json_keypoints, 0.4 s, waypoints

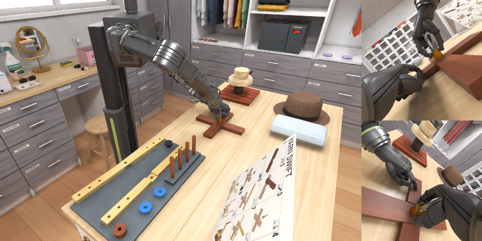R 517 -134 48, 0 0 -100, 72 70 0, 25, tips 13 21 105, 20 58 106, 5 58 106, -8 34 56, -18 33 50. L 505 -37 -2, 38 -32 -87, -80 35 -49, 0, tips 28 -66 79, 24 -92 102, 4 -33 54, -8 -32 49, -18 -32 46. Base. Camera 499 -1090 629, -16 83 -54, 98 18 -1
{"right": {"points": [517.3, -133.6, 168.0, 501.3, -149.3, 48.0, 533.5, -118.0, 48.0], "thumb": [12.6, 20.5, 104.5], "index": [20.5, 58.1, 105.6], "middle": [5.5, 58.2, 105.5], "ring": [-8.0, 34.0, 55.6], "little": [-17.7, 33.2, 49.5]}, "left": {"points": [459.3, 1.9, 101.8, 497.3, -33.5, -6.9, 513.3, -40.6, 2.9], "thumb": [28.0, -65.6, 79.2], "index": [24.4, -92.0, 101.8], "middle": [4.4, -33.3, 54.1], "ring": [-8.1, -31.6, 49.3], "little": [-18.4, -31.6, 45.6]}, "base": [0.0, 0.0, 0.000]}

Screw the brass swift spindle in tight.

{"right": {"points": [517.4, -133.8, 166.9, 507.2, -142.4, 46.9, 527.6, -125.3, 46.9], "thumb": [14.3, 38.6, 99.1], "index": [19.2, 49.2, 103.3], "middle": [4.4, 49.2, 102.2], "ring": [-8.0, 34.0, 52.3], "little": [-17.2, 33.2, 47.1]}, "left": {"points": [460.7, 0.9, 98.4, 497.0, -33.1, -11.3, 513.1, -40.3, -1.9], "thumb": [28.0, -65.5, 79.2], "index": [22.9, -79.4, 105.0], "middle": [4.4, -33.3, 54.0], "ring": [-8.2, -31.8, 49.6], "little": [-18.3, -31.6, 45.5]}}
